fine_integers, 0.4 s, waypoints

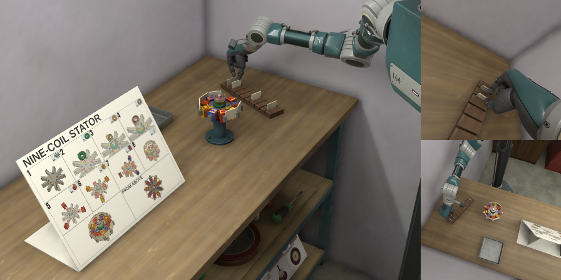R 242 -738 867, -1 1 -100, 33 -94 -1, 4, tips 15 33 124, 16 61 125, 6 43 74, -10 40 66, -22 39 59. Base. Camera 895 1049 1858, -25 -80 -55, -95 30 -1
24187,-73803,86705,-30886,-5221,88,430,1497,3254,12429,1584,6052,12547,632,4315,7378,-1000,3993,6592,-2158,3945,5918,0,0,0

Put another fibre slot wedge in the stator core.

24106,-73802,84589,-30891,-5349,84,0,1497,3754,12429,1584,5552,12547,626,4336,7355,-1005,3988,6561,-2091,3956,5864,-17,-16,5
